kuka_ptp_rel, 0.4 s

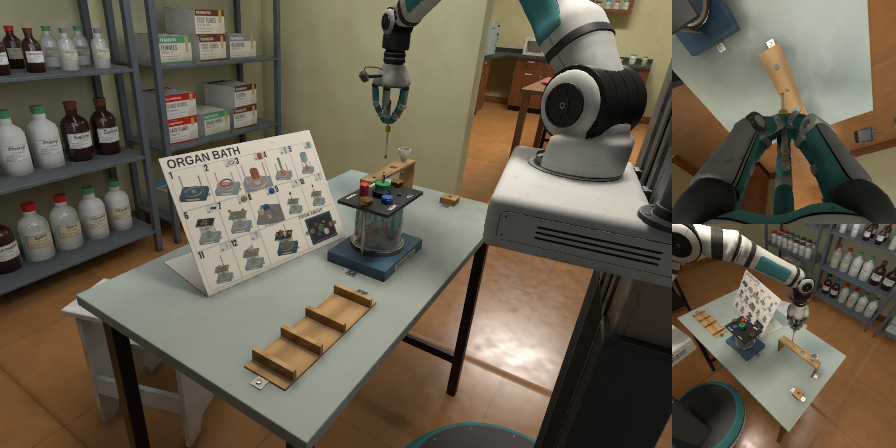R joints 40 37 82 0 61 46, 531 -401 284, 1 -1 -100, 7 -100 1, 2, tips 0 -9 147, 9 -2 147, 4 8 148, -6 8 148, -9 -3 147. Torso joints 771. Base. Camera 117 830 552, 38 -82 -43, -90 -44 5

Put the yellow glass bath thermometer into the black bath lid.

PTP_REL {A1 -4.92, A2 -12.38, A3 13.21, A4 -0.31, A5 -0.58, A6 5.55}
GRIP(0.0)
SET_thumb({thumb_x 0.0, thumb_y 1.5, thumb_z -1.5})
SET_index({index_x -2.8, index_y 1.2, index_z -1.7})
SET_middle({middle_x -2.2, middle_y -1.3, middle_z -1.3})
SET_ring({ring_x 2.1, ring_y -1.4, ring_z -1.3})
SET_little({little_x 2.1, little_y 2.0, little_z -1.1})
